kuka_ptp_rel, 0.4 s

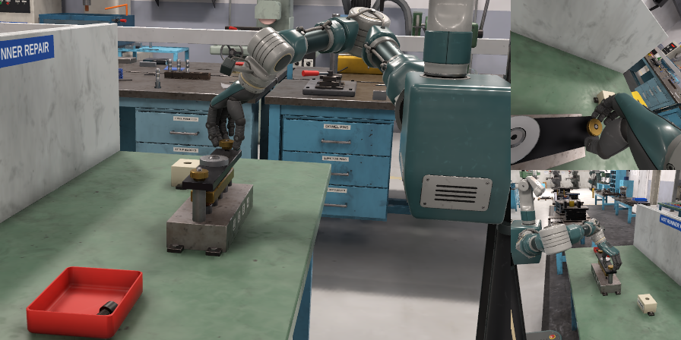R joints 136 62 -124 129 74 -87 96, 461 -238 144, -1 1 -100, 83 -55 -2, 38, tips 15 20 124, 21 73 125, 4 74 126, -12 74 122, -28 76 109. Torso joints 574. Base. Camera 172 1201 450, 15 -96 -24, -99 -16 2

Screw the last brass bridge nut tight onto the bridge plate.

PTP_REL {A1 -2.37, A2 13.47, A3 3.86, A4 -3.89, A5 11.92, A6 19.78, A7 -55.18}
GRIP(37.8)
